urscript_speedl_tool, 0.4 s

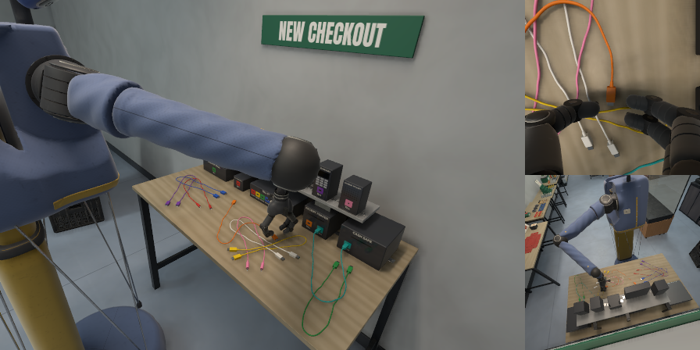R 111 751 953, 0 100 0, 88 -1 48, 38, tips 0 -31 158, 15 29 160, -15 30 160. Base. Camera 787, 3 45 89, 100 -6 0

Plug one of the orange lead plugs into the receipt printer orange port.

speedl(in_tool([0.084, 0.000, 0.045, 0.01, 0.00, -0.03]), a=5)
rq_move(215)
set_thumb([0.000, -0.004, 0.000])
set_index([0.000, -0.003, 0.000])
set_middle([0.000, -0.003, 0.000])
set_base([0.000, 0.000, 0.000])
